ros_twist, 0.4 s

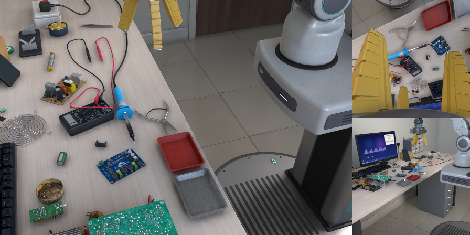R 449 -14 252, 0 0 -100, 13 99 0, 99. Camera 631 697 645, -24 -72 -65, -95 31 0

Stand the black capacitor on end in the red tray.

twist: {linear: {x: 0.129, y: 0.021, z: -0.119}, angular: {x: 0.00, y: 0.00, z: -1.50}}
gripper: {position: 0.045}
